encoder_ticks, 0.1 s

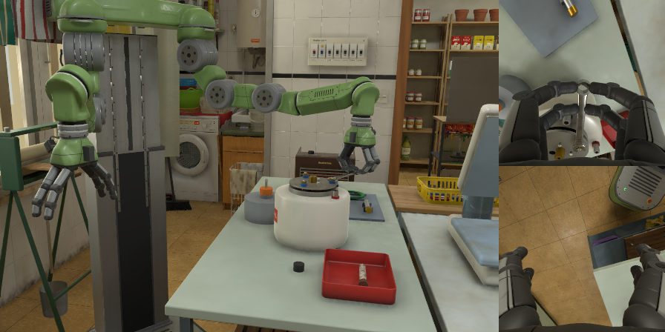R joints 23 -1 78 36 60 -149 -75, 512 -378 207, 0 -1 -100, -38 92 -1, 126, tips 19 -86 139, 18 86 140, -18 86 139, -18 -86 139. L joints 26 40 37 26 136 128 -63, 612 446 181, 1 -4 -100, 99 14 0, 13, tips 18 16 130, 18 -13 130, -18 -11 130, -18 12 130. Torso joints 756. Base. Camera 1479 -674 503, -76 61 -21, 62 78 1
2307,2036,2938,2460,2736,355,1200,126,19,-86,139,18,86,140,-18,86,139,-18,-86,139,2344,2498,2466,2340,3598,3506,1327,13,18,16,130,18,-13,130,-18,-11,130,-18,12,130,756,0,0,2048

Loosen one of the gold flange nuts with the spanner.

2308,2034,2940,2460,2737,355,1200,126,19,-86,139,18,86,139,-18,86,139,-18,-86,139,2350,2430,2528,2371,3570,3555,1365,0,18,4,122,18,6,117,-18,7,118,-18,-6,119,756,0,0,2048
